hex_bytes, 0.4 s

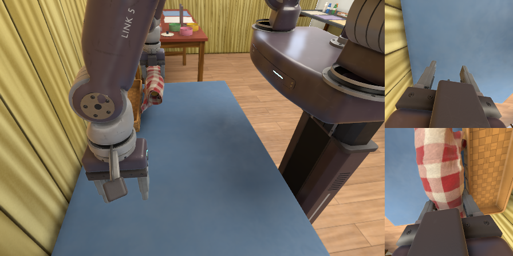R -148 382 785, -1 100 0, -99 -1 -15, 60. L -121 357 237, -2 100 0, 99 3 12, 60. Base. Camera 509, 2 63 78, 100 -3 0

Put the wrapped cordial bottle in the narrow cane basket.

8028028008008008007827FE8008028008008005B58BF7E5800
